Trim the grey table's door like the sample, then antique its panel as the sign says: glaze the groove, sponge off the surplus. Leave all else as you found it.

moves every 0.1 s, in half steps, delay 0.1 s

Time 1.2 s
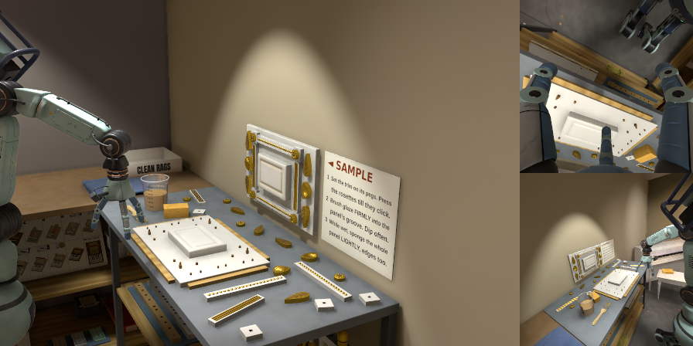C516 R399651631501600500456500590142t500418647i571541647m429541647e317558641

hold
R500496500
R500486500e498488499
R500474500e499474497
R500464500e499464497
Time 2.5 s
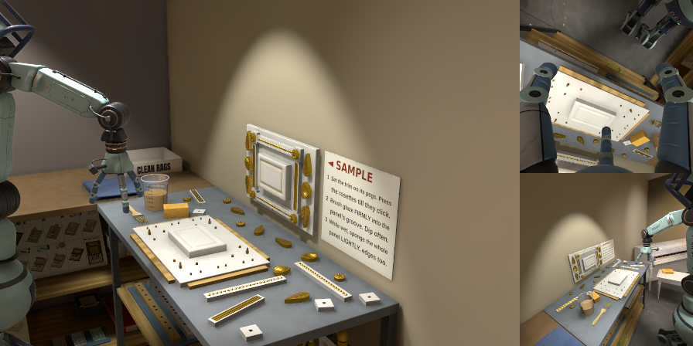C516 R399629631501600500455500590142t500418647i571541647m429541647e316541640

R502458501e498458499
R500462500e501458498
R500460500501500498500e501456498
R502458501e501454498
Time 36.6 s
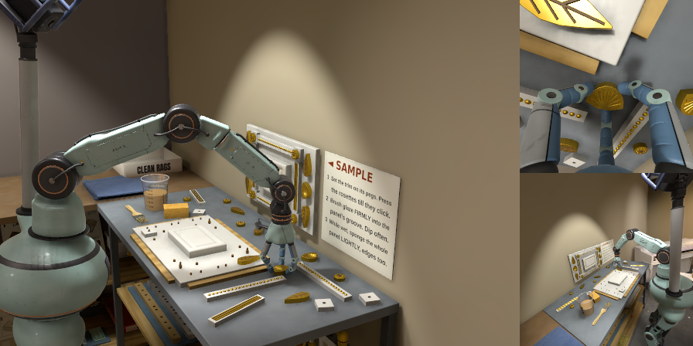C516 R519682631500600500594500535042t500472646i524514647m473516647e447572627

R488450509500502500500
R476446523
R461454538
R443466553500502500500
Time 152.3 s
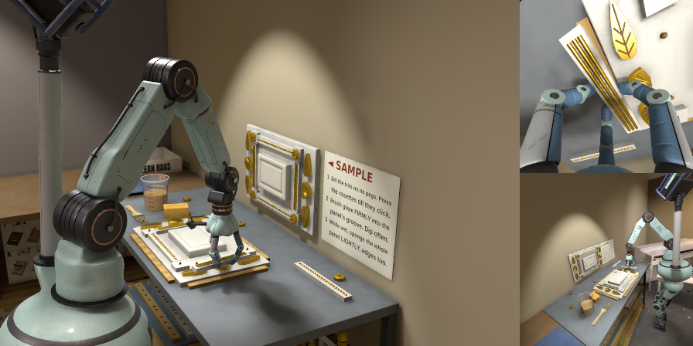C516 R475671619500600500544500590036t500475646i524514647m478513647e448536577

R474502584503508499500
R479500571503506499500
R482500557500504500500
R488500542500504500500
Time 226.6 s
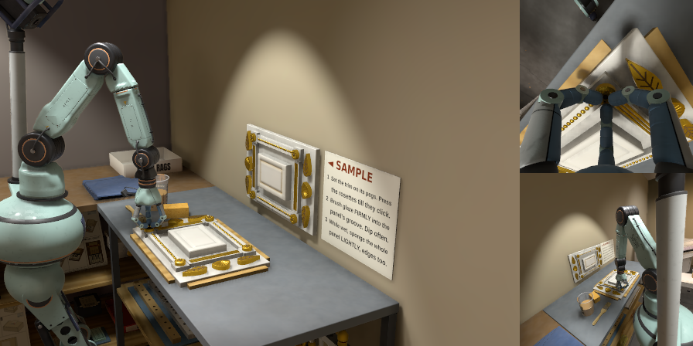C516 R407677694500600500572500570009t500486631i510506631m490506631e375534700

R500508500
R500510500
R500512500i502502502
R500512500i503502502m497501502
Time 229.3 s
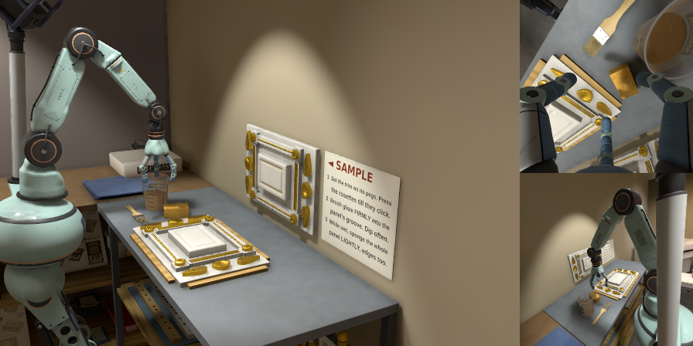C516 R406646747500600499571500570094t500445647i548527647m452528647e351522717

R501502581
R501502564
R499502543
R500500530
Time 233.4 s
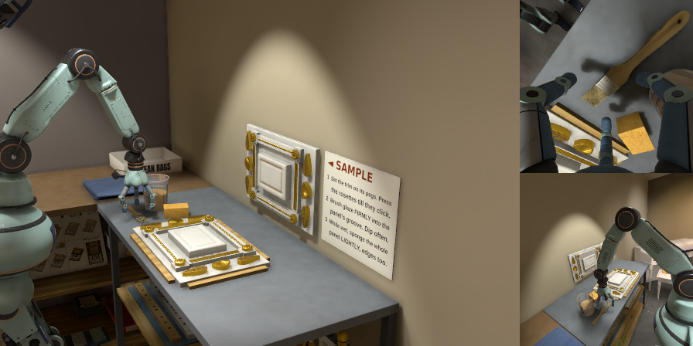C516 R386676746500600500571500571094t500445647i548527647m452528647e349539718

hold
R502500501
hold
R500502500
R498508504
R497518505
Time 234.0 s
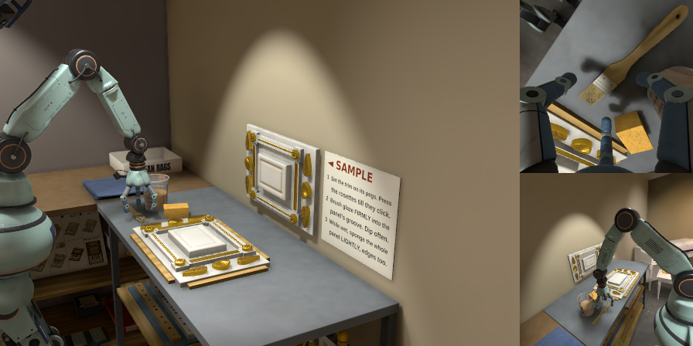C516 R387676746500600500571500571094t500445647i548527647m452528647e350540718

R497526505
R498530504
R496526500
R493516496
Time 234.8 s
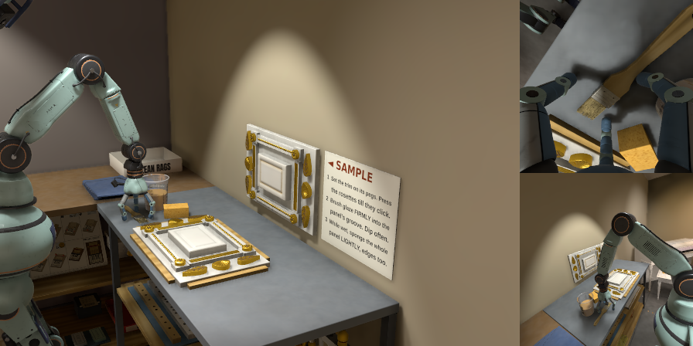C516 R384683745500600500571500571095t500445647i548528647m452528647e353544721

R485500482
R487500486
R493500492
hold
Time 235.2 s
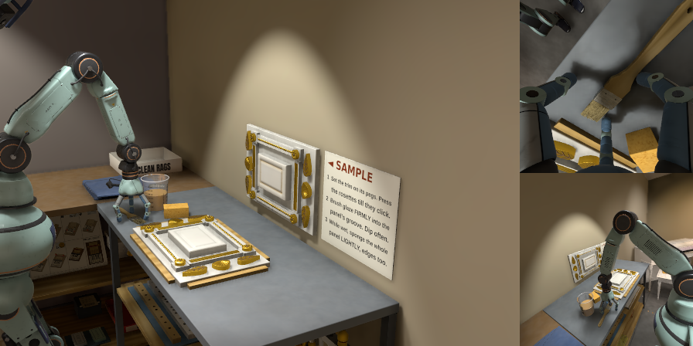C516 R380683742500600500571499571095t500445647i548528647m452528647e352542719

hold
R500490500
R500480500
R499468502
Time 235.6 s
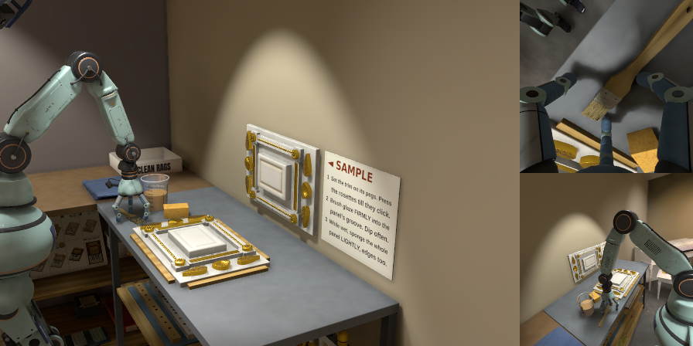C516 R380683741500600500571500571095t500445647i548528647m452528647e351541719

R497462505500502500500t500505500i495498500m505497500
R490468518499504502500t500511499i490494500m510494499
R483476532499508502500t500511499i490494499m510494498
R475488546500510500500t500511494i490494494m511494493
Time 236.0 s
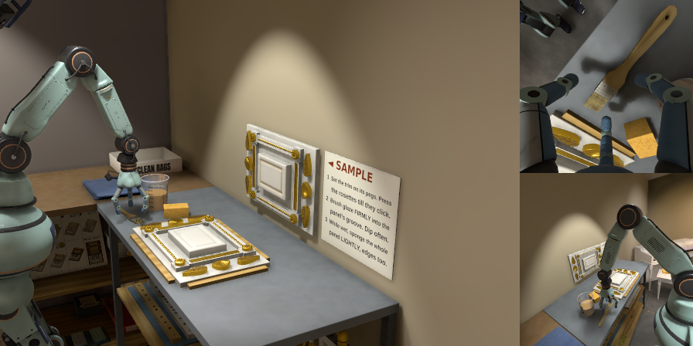C516 R379675743500600500572500570085t500450647i544526647m457525646e347537717

R471498553500512500500t500511490i489494489m512493487
R475506550500510500500t500512488i489494488m511494489
R480510541500508500500t500509494i499499500m500500501
R485512528500506500500t500502500i498499501m501499502
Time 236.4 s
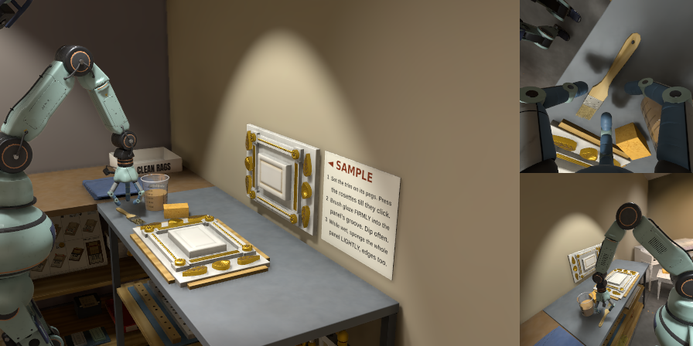C516 R373674753500600500577500564052t500465637i530517637m472516635e343537722

R489512519t500498501i497499496m502499497
Rt500498498i498499494m502499494
R499502502t500502496i499499495m501499496
Rt500502498i502501500m502499499
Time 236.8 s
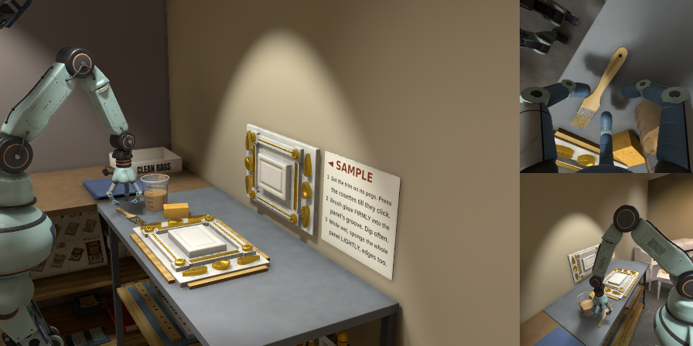C516 R371677758500600499579500562047t500467635i527516634m474515633e342539725

Ri498499500m505497499
Rt500502500m501499500
Rt500501500i496498498m502499499
R500506500t500502500i499499500m499501501
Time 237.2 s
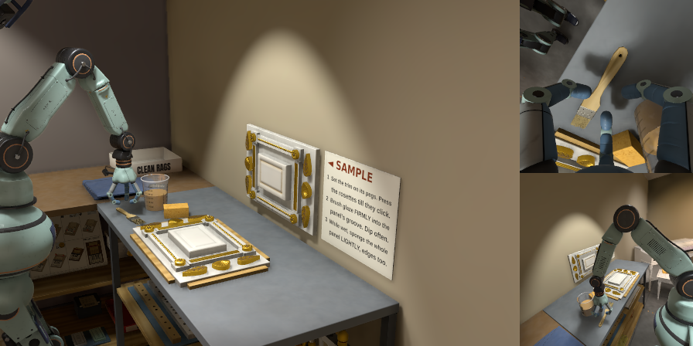C516 R371677758500600500579500562043t500469633i526515633m476514632e342539725

R499516502t500502499i497498499m502499500
R499526502500498500500t500501500i500500501m499501501
R500532500502496501500
R500534500i501501500
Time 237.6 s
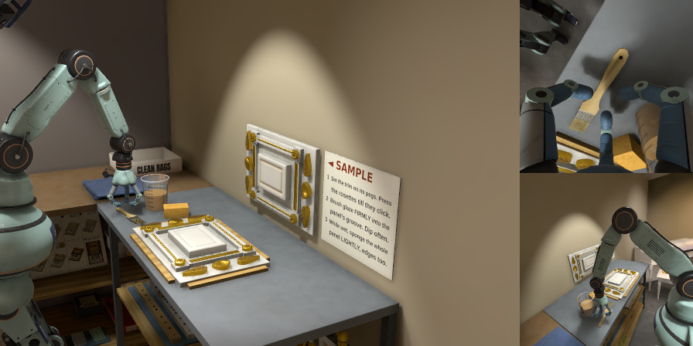C516 R371680758500600500578500562039t500471633i524514632m477514632e344541727

R500532500500498500500
R499528502
R499522502
R500514500
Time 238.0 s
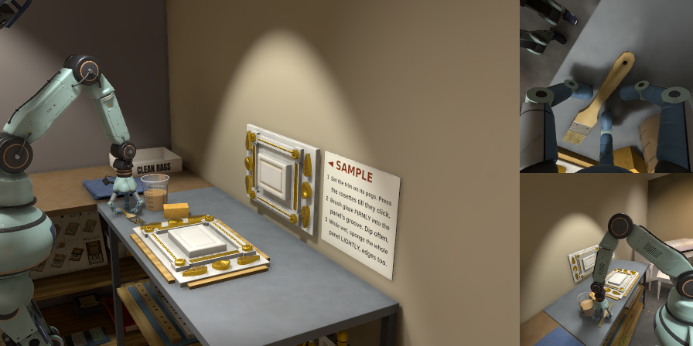C516 R371687758500600500577500563041t500471633i525514632m475514633e347546730

hold
hold
Rm499500500
R500502500
Rt500500499
R500500500
Rt500499500m499500501
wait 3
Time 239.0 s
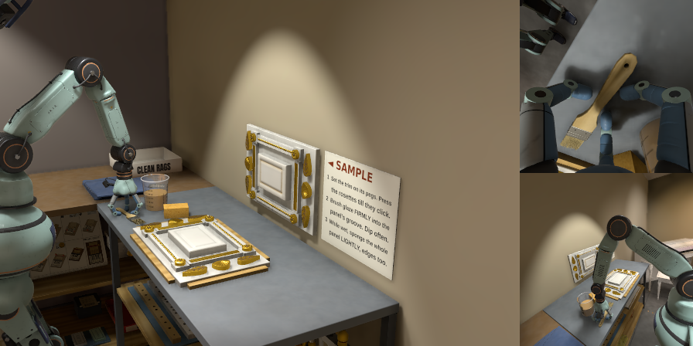C516 R371688758500600500577500563042t500471633i525515632m475514632e348547731

hold
Rt500507500i495497500m505497500
R502500501t500513500i490494500m510494500
Rt500512500i490494500m510494500
Rt500499499i499499499m501500499
Rt500498497i499499497m501499497
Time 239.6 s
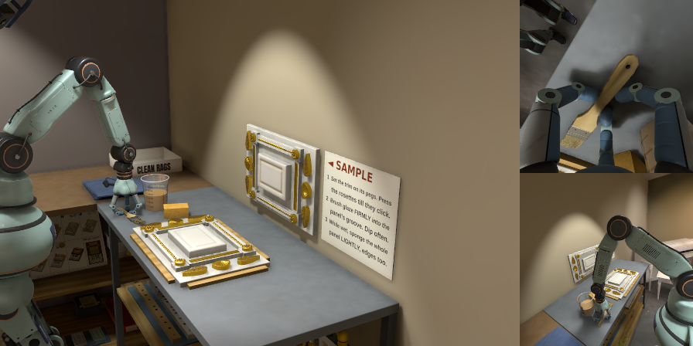C516 R371688758500600500577500563026t500480634i518511633m482511634e348547731

R500502500t500500497i497497496m503498496
R500502500i497498498
Rt500503500i496498499m504498499
R500502500t500504499
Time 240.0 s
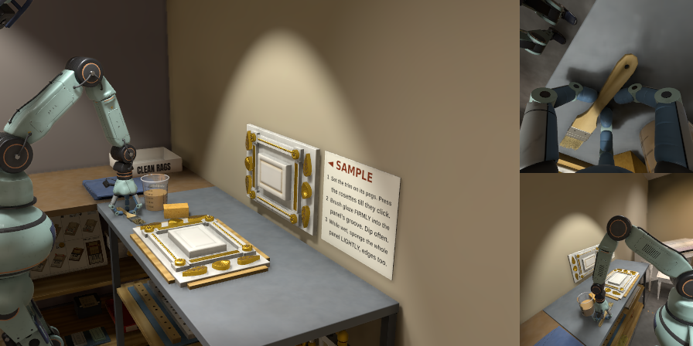C516 R371689758500600500577500563025t500478631i517510631m483510630e348547731

Ri497498499m503498499
R500502500t500504499i497497499m503497499
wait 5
R500494500
R500488500
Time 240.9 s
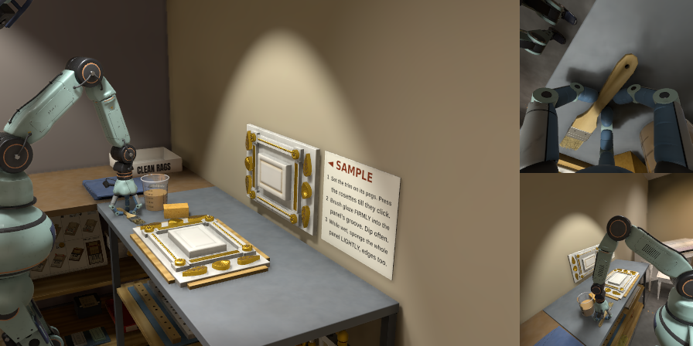C516 R371689758500600500577500563023t500479632i516510631m484510631e348547731

R500484500
R500482500
R500476500
R500470500
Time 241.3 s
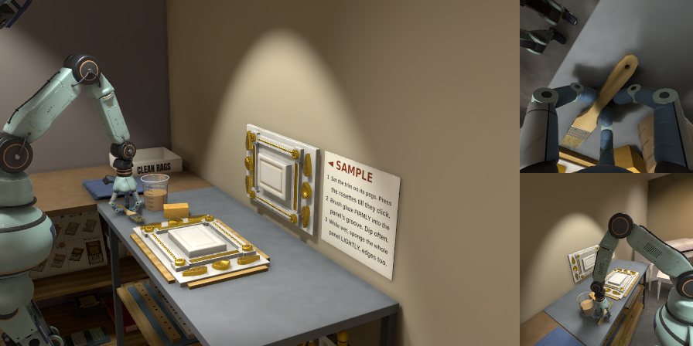C516 R371685758500600500577500563023t500479632i516510631m484510632e347545730

R500470500
R498478499
R500488500
hold
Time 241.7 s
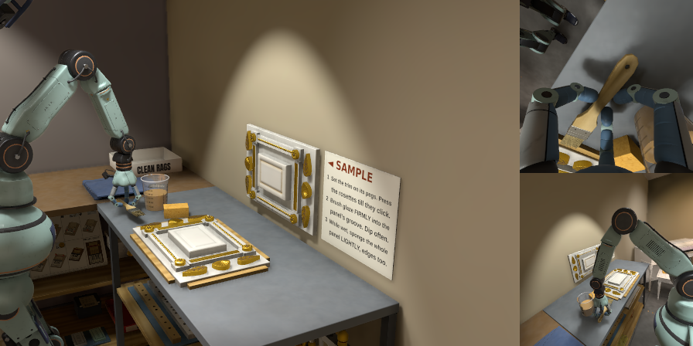C516 R371679758500600500577500563023t500479632i516510631m484510632e344541727

Rt500504498i498496498m502496498
hold
R500498500
R502490501501500498500
R503478504505500496500
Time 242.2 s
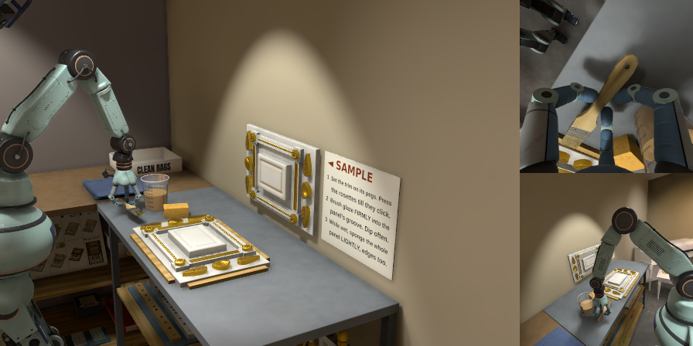C516 R371679758500600500577500563023t500479632i516510631m484510632e344541727

R505464507507500492500
R508450511509500489500
R509434512515498481500
R511424513522500473500
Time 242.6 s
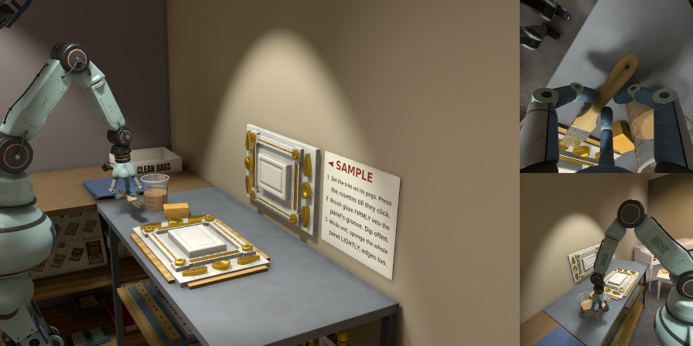C516 R373670760507600506577491563023t500479632i516510631m484510632e339535722

R511420513532520474500
R510426515542540482500
R511430513549550490500
R511436513551552499500
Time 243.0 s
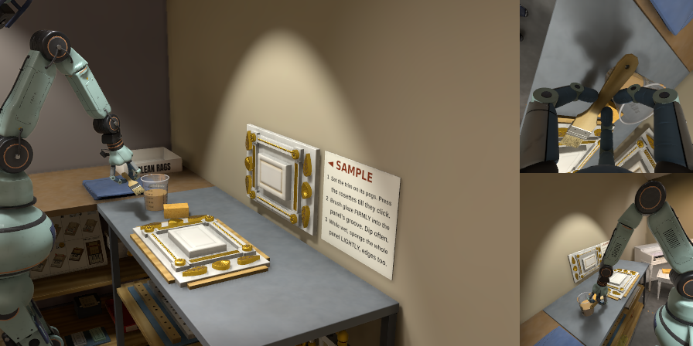C516 R376653764527592528583463541023t500479632i516510631m484510632e328524711

R512440511552550501500
R512446511550544505500
R513446514550534505500
R515438518554520502500i499496499m501496499
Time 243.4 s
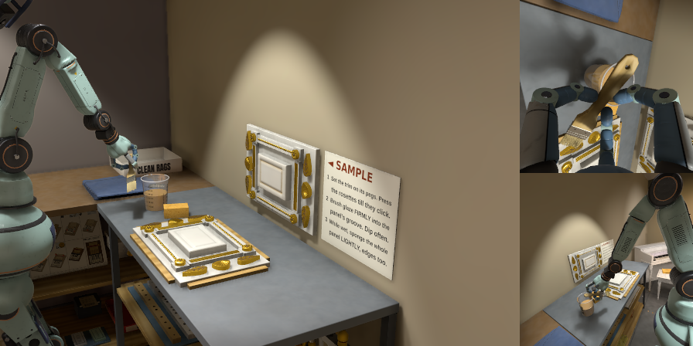C516 R379639767539578550591458494023t500479632i516510631m484510632e321519701

R521432521554506502500
R524432522552496508500
R529432530551488515500
R533432536547480522500
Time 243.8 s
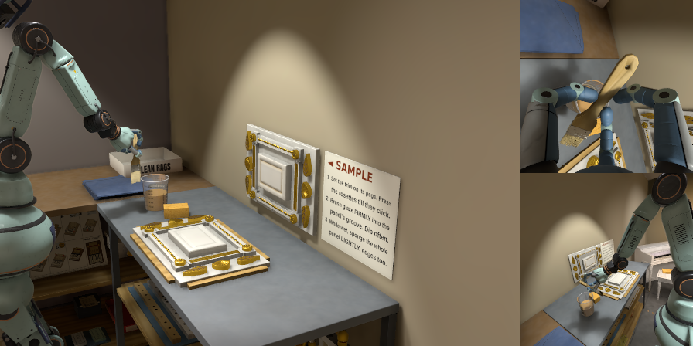C516 R383624773538554575592469476023t500478632i516510632m484509632e320518696

R541444546539474524500
R549464552530472524500
R548486549522472522500
R538504539514478517500
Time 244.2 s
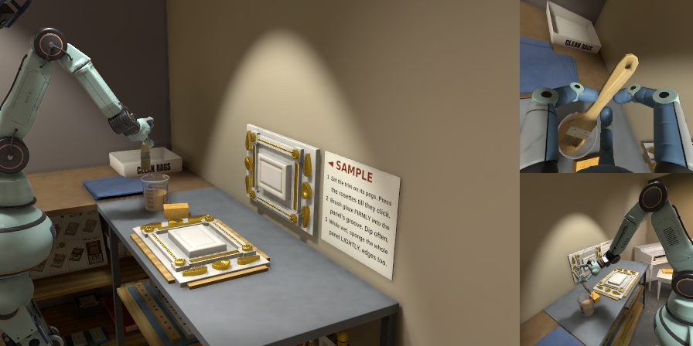C516 R392613783513537592599491489023t500478632i516510632m484509632e332522699

R526510528508484511500
R516510520503490506500
R509506512501496503500
hold
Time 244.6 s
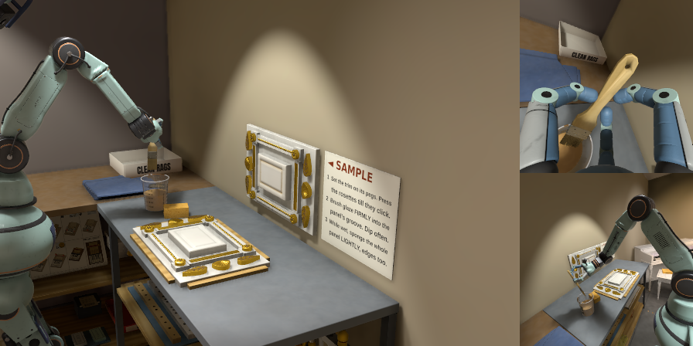C516 R396615789500533594600499500023t500478632i516510632m484509632e344529703

R500500500
hold
hold
R501506498
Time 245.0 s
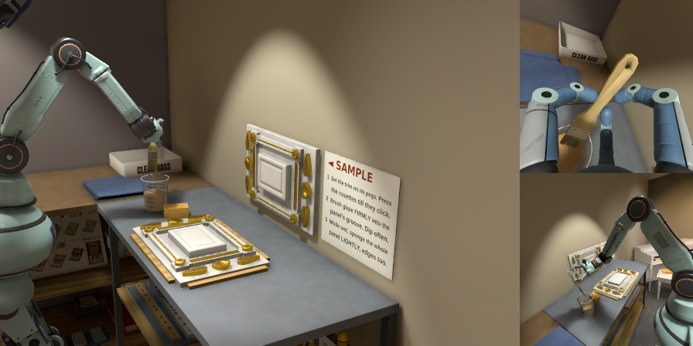C516 R397615789500533594600499500023t500478632i516510632m484509632e344530704

R503516499
R505532498500498500500
R505548498
R503562499
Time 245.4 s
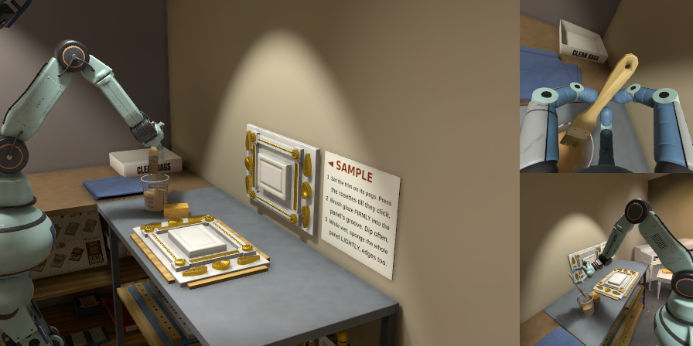C516 R397620789500533594600499501023t500478632i516510632m484509632e347532705

R500574500
R500574500
R500564500
R500548500
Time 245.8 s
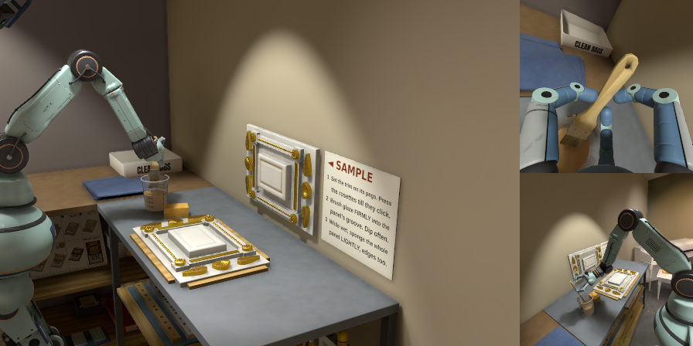C516 R398635789499533594600499501023t500478632i516510632m484509632e356540709

R498534499
R498518499
R500506500
hold
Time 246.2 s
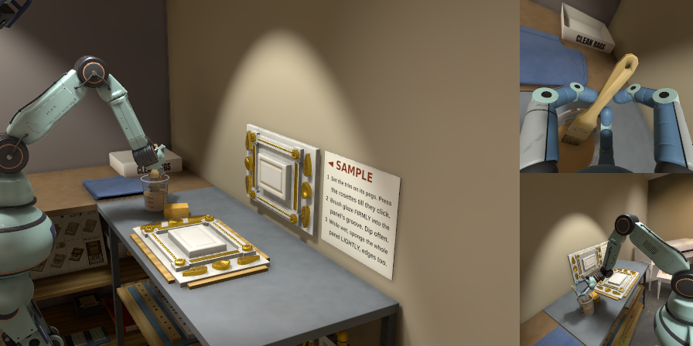C516 R398641789500533594600499501023t500478632i516510632m484509632e360545711

hold
R500488500
R500472500
R500454500
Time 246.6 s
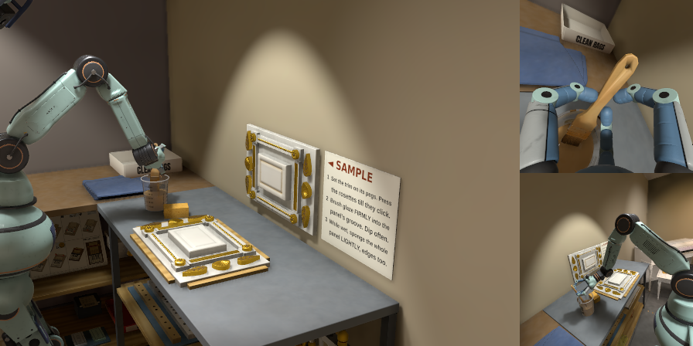C516 R398639789500533594600499501023t500478632i516510632m484509632e359544711

R500442500
R500428500
R501422498
R505432491
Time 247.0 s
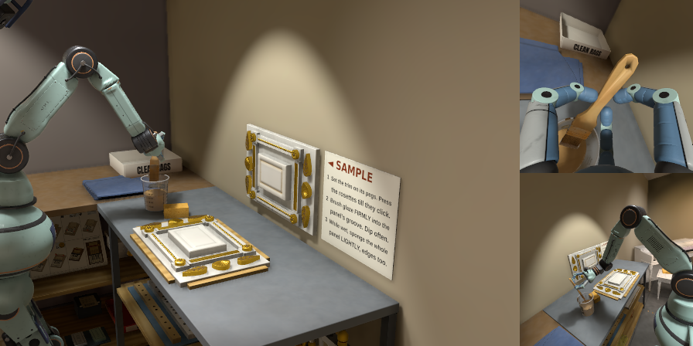C516 R398626789500533594600499501023t500478632i516510632m484509632e353537708

R511450481500502500500
R522470464502506501500
R532486447504512500500
R541498429505518498500
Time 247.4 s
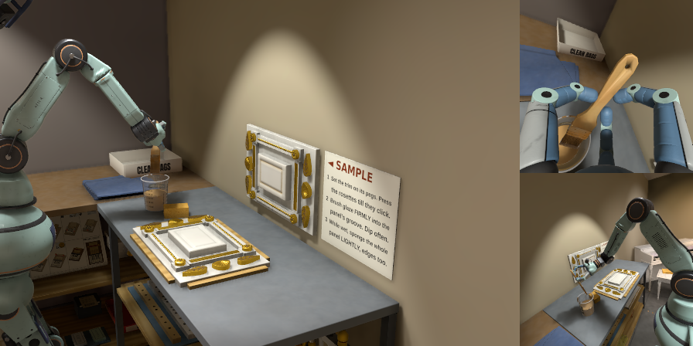C516 R401616783503532595600499498023t500478632i516510632m484509632e347531702

R547504419505522498500
R550508409507526499500
R550512409510530499500
R553514408508534498500
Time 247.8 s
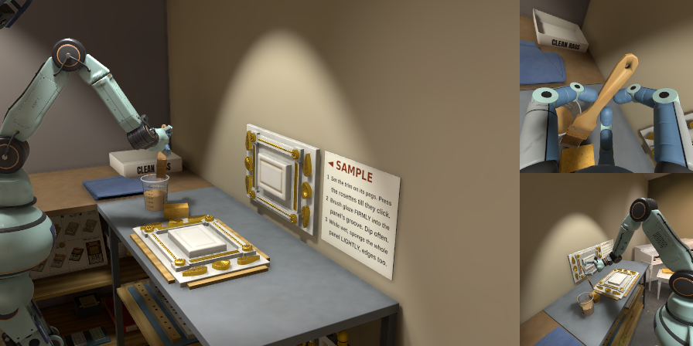C516 R412617765520527594598499480023t500478632i516510632m484509632e348530695

R552516410508534498500
R552518410509536496500
R551520412509538496500
R551522412510538494500
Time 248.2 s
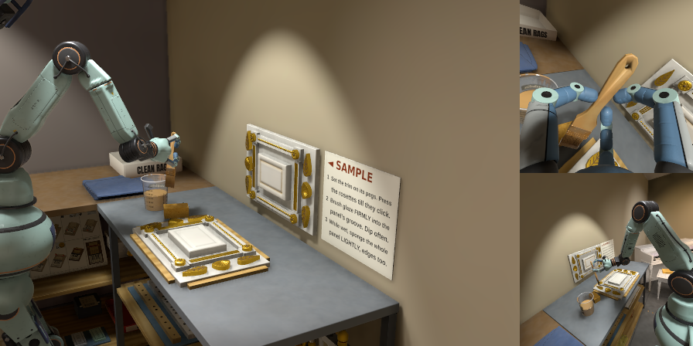C516 R424620744544520587589499455023t500478632i516510632m484509632e353532688

R551522412508538493500
R552522410507538495500
R551520412506536494500
R552522410507534492500
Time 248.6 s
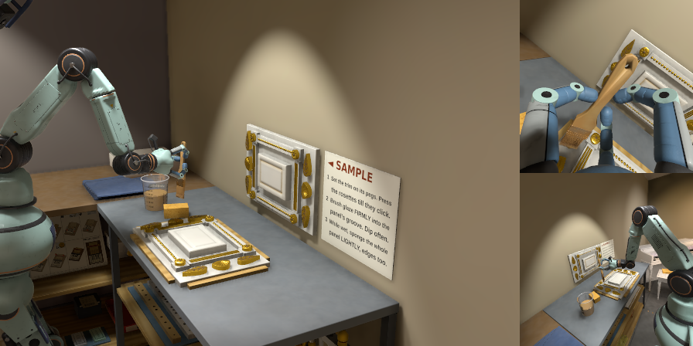C516 R436625724567513573574499432023t500478632i516510632m484509632e359537683

R553522413507532492500
R550520418506528494500
R544522424503524495500
R534528443502518496500
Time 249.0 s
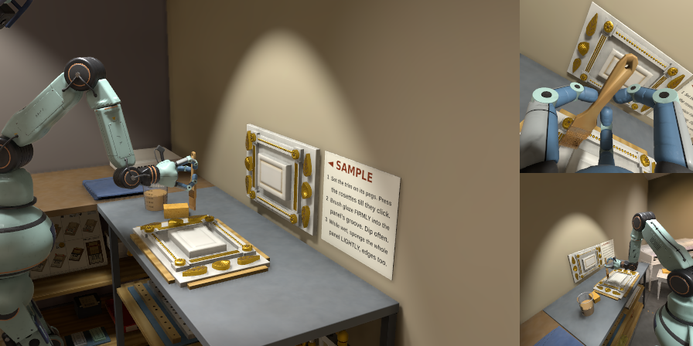C516 R447629705582506557557499418023t500478632i516510632m484509632e366543677

R524534461502514496500
R512532482501508498500
R503526495500506500500
R500512500
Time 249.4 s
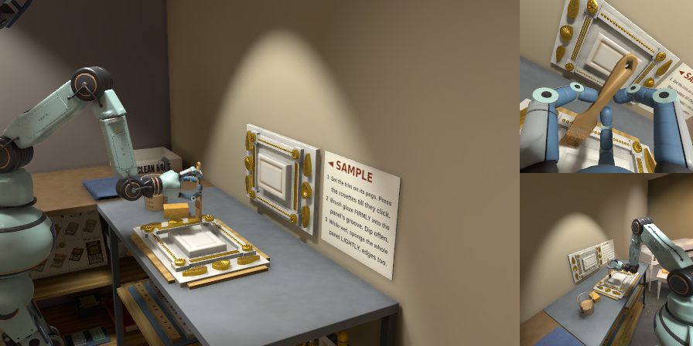C516 R452636697587504550550499413023t500478632i516510632m484509632e372551673

hold
hold
R500502500
R499506497501500498500
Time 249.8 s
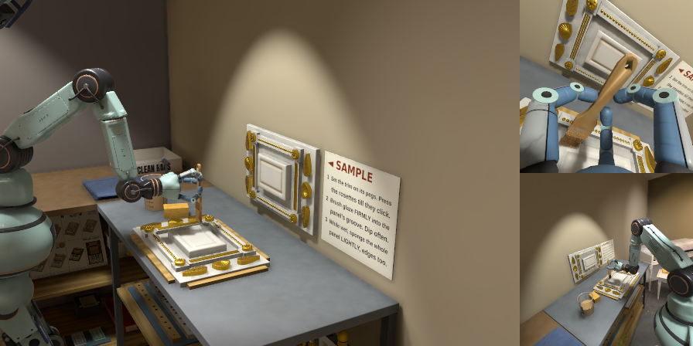C516 R452637697587504549549499413023t500478632i516510632m484509632e373552674

R497508496
R498508495501500498500
R498506495
R497506496501500498500
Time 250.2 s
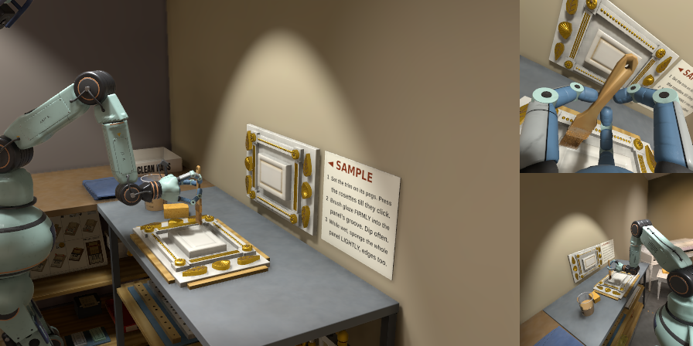C516 R452639696587502549549499413023t500478632i516510632m484509632e374554673

R497508496
R499508497501500498500
R499506497
R499504497
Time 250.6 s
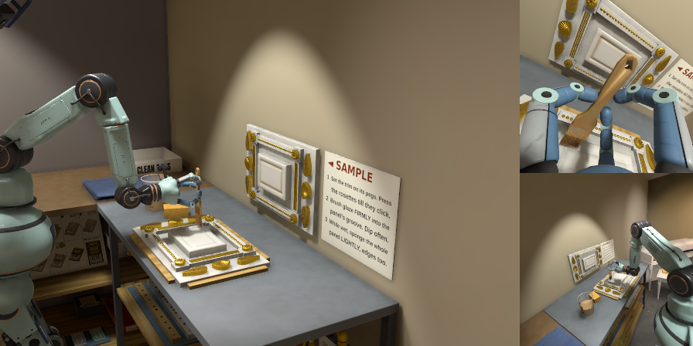C516 R451640696587501549549499413023t500478632i516510632m484509632e375555672

hold
R500502500
R500504500
hold
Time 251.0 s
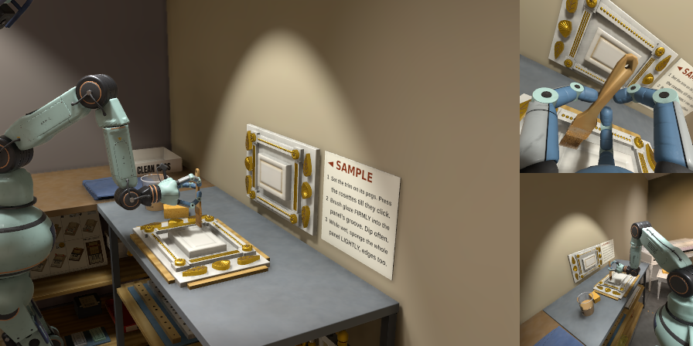C516 R451641695587501549549499413023t500478632i516510632m484509632e376556672

R500502500
R500502500
hold
R500502500
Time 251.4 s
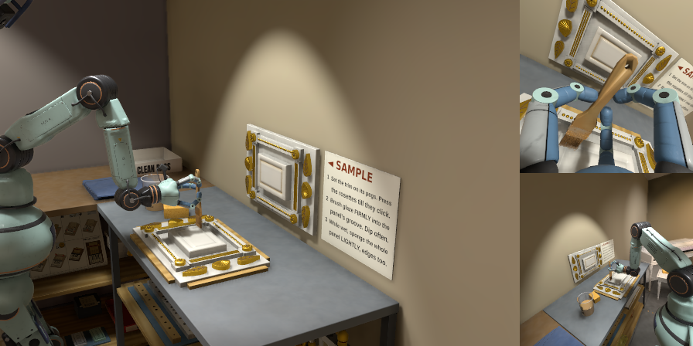C516 R451641695587501549549499413023t500478632i516510632m484509632e376557672

R499504502
hold
R500502500
hold
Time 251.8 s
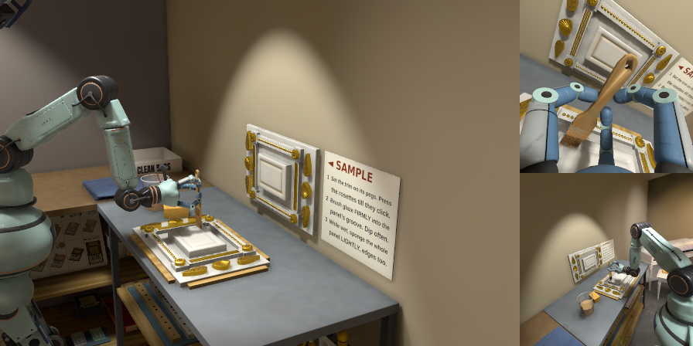C516 R451642696587501549549499413023t500478632i516510632m484509632e376557672

R500502500
R500504500
R500500500
hold
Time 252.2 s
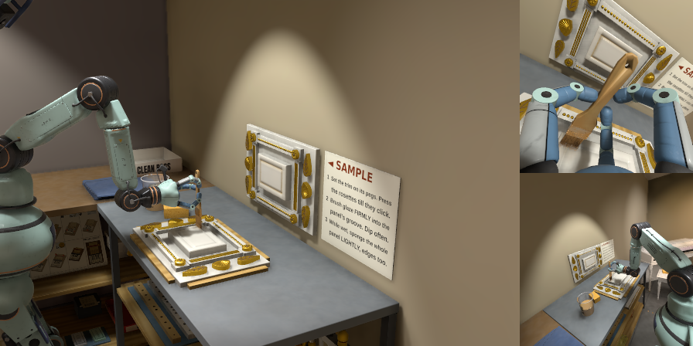C516 R451642696587501549549499413023t500478632i516509632m484509632e376557672

hold
hold
hold
hold
